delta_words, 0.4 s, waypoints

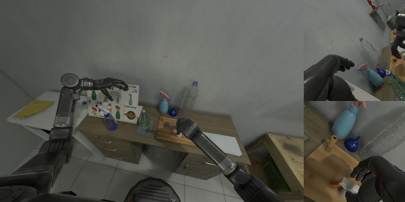R 174 607 345, 0 100 0, 21 0 98, 32, tips 15 24 124, 21 71 125, 4 71 125, -13 70 121, -28 72 109. L -192 383 449, 50 85 18, -81 53 -24, 96, tips 15 12 123, 21 -104 125, 4 -106 126, -12 -107 122, -28 -104 102. Base. Head 7 44. Camera 688, 0 70 71, 100 0 0

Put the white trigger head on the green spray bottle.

R left 1 down 6 close 4t500503500i500498500m500499500r500501500l500500500 L right 0t500500500i500499499m500500500r500500500l500500500 B500500500
